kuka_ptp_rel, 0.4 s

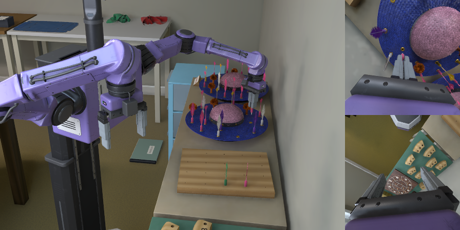R joints 163 65 46 108 73 134 -171, 402 -331 440, 0 0 -100, 39 92 0, 94. L joints 137 86 31 80 -56 -95 87, 433 610 148, 0 -1 -100, -92 39 0, 6. Torso joints 755. Base. Camera 959 -1064 965, -44 78 -45, 87 49 0

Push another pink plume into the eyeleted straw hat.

R: PTP_REL {A1 -0.03, A2 -0.05, A3 0.04, A4 0.00, A5 0.04, A6 -0.02, A7 0.05}
L: PTP_REL {A1 -0.61, A2 -0.51, A3 -0.46, A4 -0.25, A5 -0.10, A6 1.31, A7 -0.41}
L: GRIP(0.0)
